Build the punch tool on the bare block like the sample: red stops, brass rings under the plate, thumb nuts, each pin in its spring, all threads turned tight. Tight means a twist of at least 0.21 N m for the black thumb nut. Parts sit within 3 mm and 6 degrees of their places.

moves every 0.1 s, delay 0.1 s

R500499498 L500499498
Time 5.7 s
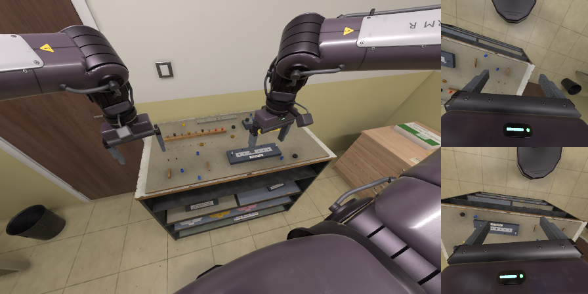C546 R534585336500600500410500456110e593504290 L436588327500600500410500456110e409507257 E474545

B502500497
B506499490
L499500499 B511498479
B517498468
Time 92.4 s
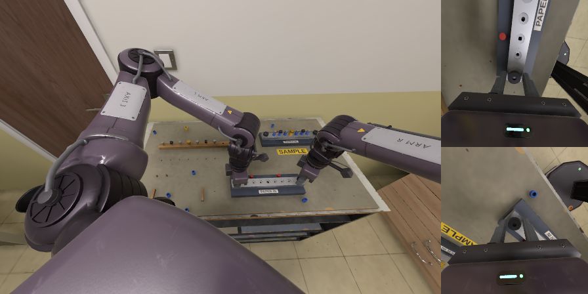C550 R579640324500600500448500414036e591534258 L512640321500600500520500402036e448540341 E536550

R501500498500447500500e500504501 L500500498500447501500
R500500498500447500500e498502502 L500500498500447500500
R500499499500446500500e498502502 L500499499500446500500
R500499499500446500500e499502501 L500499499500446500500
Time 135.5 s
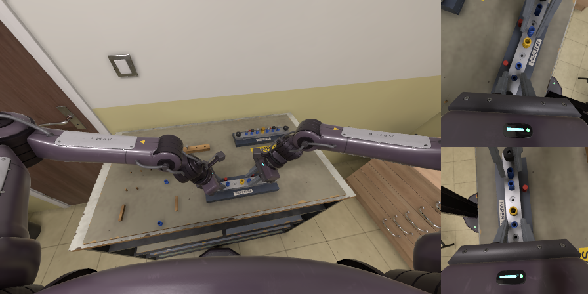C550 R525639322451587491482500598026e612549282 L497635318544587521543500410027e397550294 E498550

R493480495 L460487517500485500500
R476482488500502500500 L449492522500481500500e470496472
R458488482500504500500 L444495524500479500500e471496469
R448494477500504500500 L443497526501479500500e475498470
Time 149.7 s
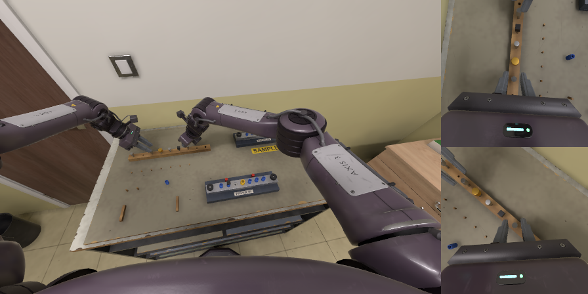C550 R454638372459587528557500582027e542559310 L412638364549587509518500402026e387547284 E498550

R501500499 L501500498
R501504499 L501505498
R500509498 L501510498
R500510498 L501510499
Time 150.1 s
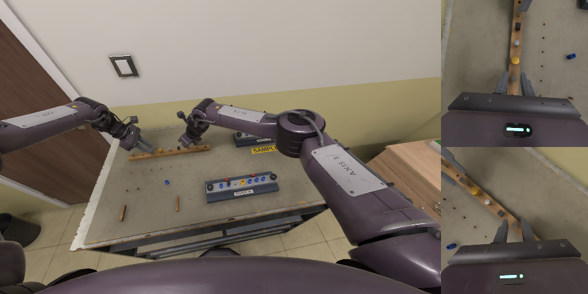C550 R454639372459587528557500582027e542559310 L412640364549587509518500402026e387547284 E498550

R501509499 L501508499
R501506499 L501506498
R501503498 L501503498
R502500498
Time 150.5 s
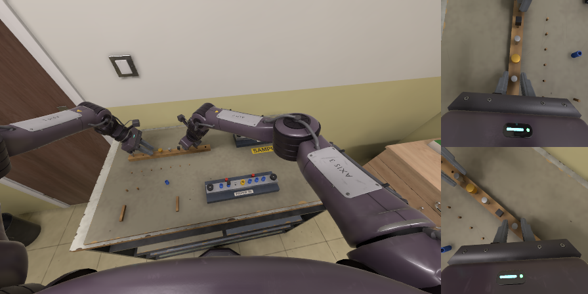C550 R453643372459587528557500582027e541562309 L412643364549587509518500402026e387549285 E498550

hold
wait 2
R501499499500500500473 L501499499500500500474
hold
hold
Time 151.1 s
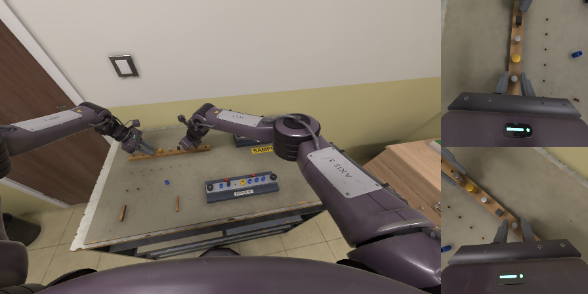C550 R453643372459587528557500582027e541562310 L412643364549586509518500402026e388550285 E498550

R502499498
hold
hold
hold
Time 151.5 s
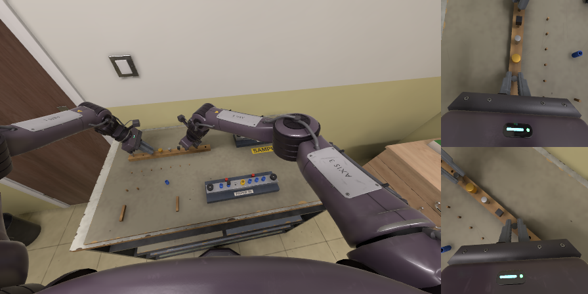C550 R453644372459587528557500582012e541562310 L412644364549586509518500402013e388550285 E498550

hold
R501492498 L502492498
R501481498 L502481498
R507470495500499500500 L506470496
R515463488500496500500 L514464490
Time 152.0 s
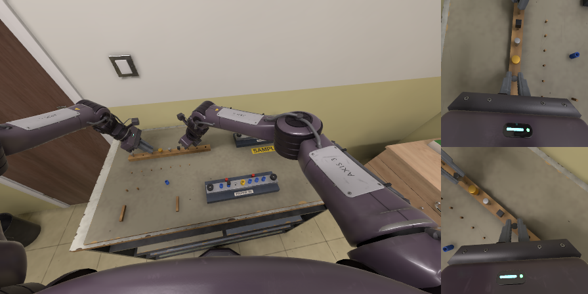C550 R453640372459587528557500582012e542560310 L412640364549587509518500402012e387548284 E498550

R528465480500492500500 L528466483
R541474471500487500500 L543474476
R549484465500485500500 L551482472e493494488
R552489464499484500500e558489490 L554487471
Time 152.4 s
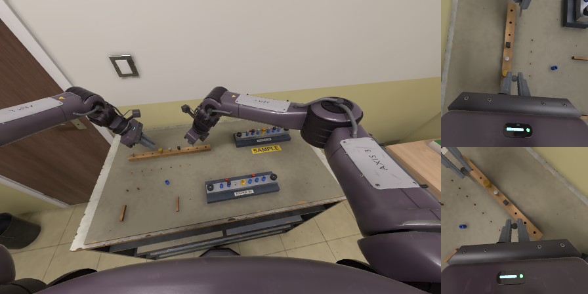C550 R465626364456587524547499588012e560552311 L424626357549587509518500402012e382542277 E498550

R552491463499484500500 L553491471
R550493463499484500500 L552492471
R551496463499483500500 L553494470
R552497463500483500500 L554494470
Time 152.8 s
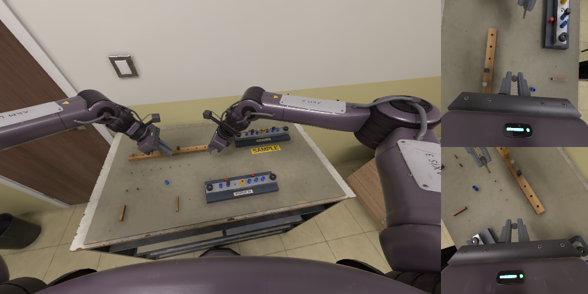C550 R487622349451586513525500597012e585548304 L447622345549587509518500402012e378541273 E498550

R552499462500483500500 L554496470
R552500462499483500500 L554497470
R549501465499485500500 L554498471e518497521
R543504469499487500500e526498471 L553500471
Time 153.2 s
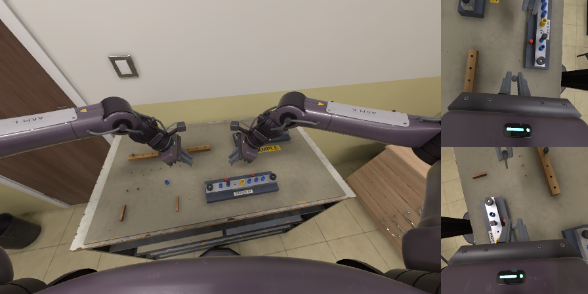C550 R509621333450586500500499600012e605547291 L471620332549587509518500402012e381541278 E498550

R533506476499489500500 L549501472
R521508484500493499500 L542503476
R511509491500496499500 L532506482
R503507496 L520508487
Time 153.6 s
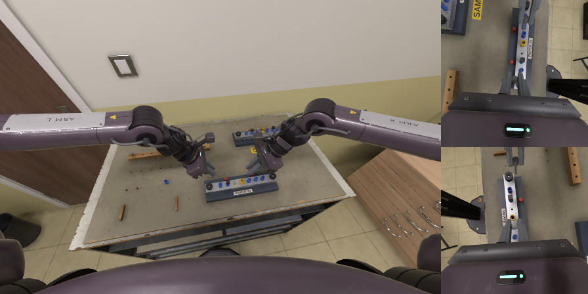C550 R524622323450586492484499599012e614546280 L492621321549587509518500402012e391540289 E498550

R500504499 L510508492
R499501499 L503506497
L500503499
hold
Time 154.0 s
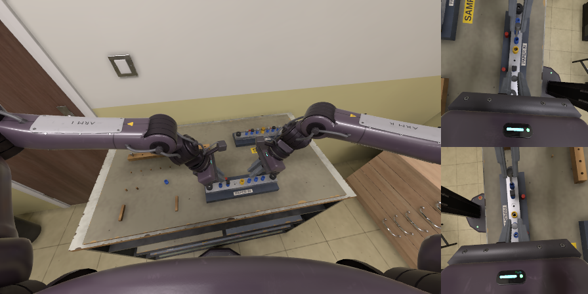C550 R525625322451587491482500598012e614547279 L499624317549587509518500402012e395541292 E498550

hold
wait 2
R498500499 L498500499
R497500499 L497500500
hold
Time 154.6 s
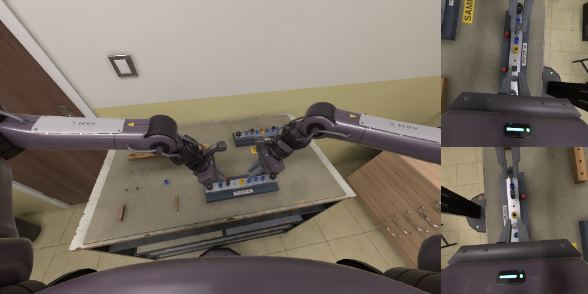C550 R525625322451587491482500598012e614547280 L498624318549587509518500402012e395542292 E498550

hold
hold
R500502499 L499502498
R500505498 L500506498
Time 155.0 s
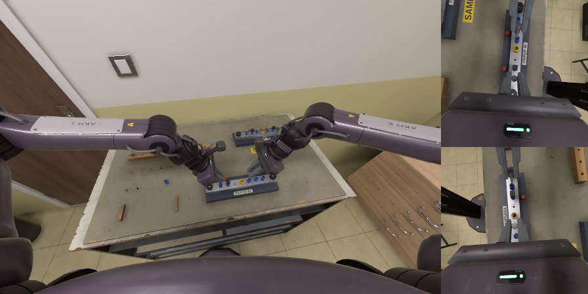C550 R524625322451587491482500598012e614547280 L498625318549587509518500402012e395542292 E498550

R499508498 L500508498
R499509499 L499509498
R499510499 L499511498
R499510498 L499511499
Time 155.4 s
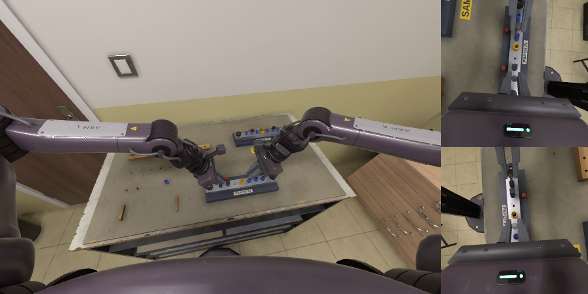C550 R524629322451587491482500598012e614548280 L498629317549587509518500402012e395544293 E498550

R500509498 L500509499
R500508499 L500507499
L499504499
hold
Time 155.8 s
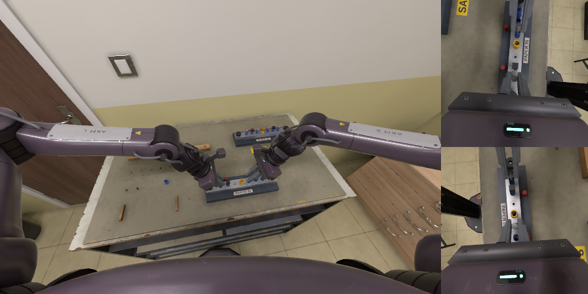C550 R524633322451587491482500598012e613549281 L498633317549587509518500402012e396546293 E498550

hold
hold
R499502499 L500502499
R499505499 L500504499
R500504499 L499504499
